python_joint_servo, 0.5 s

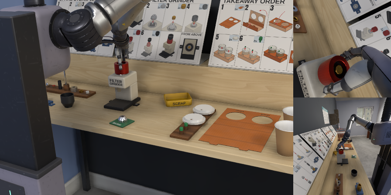R joints 126 29 39 119 56 31 -97, 475 -18 174, 0 0 -100, 89 46 0, 70, tips 12 -2 105, 19 80 105, 5 81 105, -9 34 54. Torso joints 828. Base. Camera -827 -889 603, 81 47 -35, 49 -87 -5
arm.servo_j([2.205, 0.499, 0.677, 2.081, 0.983, 0.539, -1.697])
arm.gripper.move(0.070)
arm.move_thumb(0.012, -0.002, 0.105)
arm.move_index(0.019, 0.080, 0.105)
arm.move_middle(0.005, 0.081, 0.105)
arm.move_ring(-0.009, 0.034, 0.054)
torso.move(0.828)
base.move(0.000, 0.000, 0.000)

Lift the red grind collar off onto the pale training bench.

arm.servo_j([2.094, 0.256, 0.869, 1.966, 1.273, 1.239, -0.905])
arm.move_index(0.019, 0.081, 0.105)
arm.move_middle(0.006, 0.081, 0.105)
arm.move_ring(-0.009, 0.034, 0.055)
torso.move(0.827)
